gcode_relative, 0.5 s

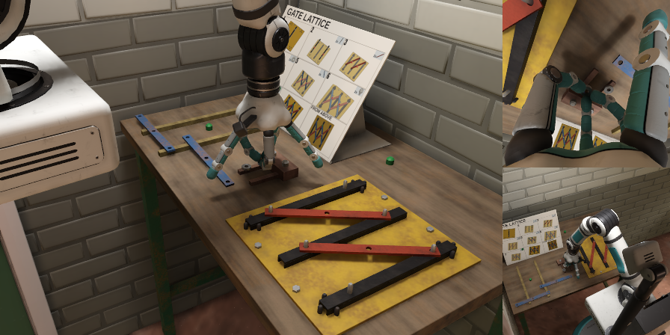R 501 101 49, 0 0 -100, 39 92 0, 14, tips 0 -15 132, 105 -34 136, 9 12 133, -9 12 133, -103 -33 137. Base. Camera 40 -538 512, 48 71 -52, 83 -56 0

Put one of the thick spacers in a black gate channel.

G91 G1 X64.6 Y-77.0 Z17.9 A-0.3 B0.2 C-10.5 S0.0
M100 (index) -8.5 2.5 5.0
M100 (ring) 0.1 -0.9 0.2
M100 (little) 9.8 2.9 5.4
